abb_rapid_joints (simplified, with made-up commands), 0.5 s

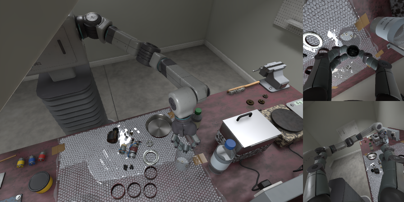R joints 41 36 -19 112 -60 67 -112, 418 -55 480, -6 100 -7, 93 3 -37, 126, tips 0 -75 146, 12 74 147, -12 74 147. L joints 70 43 -46 47 -125 84 44, 711 490 160, 25 8 -97, 63 74 22, 24, tips 0 20 145, 12 -21 146, -12 -21 146. Torso joints 344. Camera 997 254 800, -66 21 -72, 33 94 -2
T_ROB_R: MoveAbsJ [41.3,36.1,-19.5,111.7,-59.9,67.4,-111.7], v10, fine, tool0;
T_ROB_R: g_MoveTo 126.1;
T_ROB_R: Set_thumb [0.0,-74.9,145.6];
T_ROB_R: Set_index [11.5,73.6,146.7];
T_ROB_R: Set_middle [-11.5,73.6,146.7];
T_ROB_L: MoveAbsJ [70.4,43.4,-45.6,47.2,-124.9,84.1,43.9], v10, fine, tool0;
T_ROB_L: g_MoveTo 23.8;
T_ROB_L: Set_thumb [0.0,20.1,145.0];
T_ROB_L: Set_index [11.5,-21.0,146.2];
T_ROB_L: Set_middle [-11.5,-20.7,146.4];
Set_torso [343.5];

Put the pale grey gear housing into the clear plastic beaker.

T_ROB_L: MoveAbsJ [67.7,42.6,-46.0,45.5,-124.6,80.2,43.1], v80, fine, tool0;
T_ROB_L: g_MoveTo 9.2;
T_ROB_L: Set_thumb [0.0,-0.7,136.1];
T_ROB_L: Set_index [11.5,-4.2,140.4];
T_ROB_L: Set_middle [-11.5,-4.8,140.9];
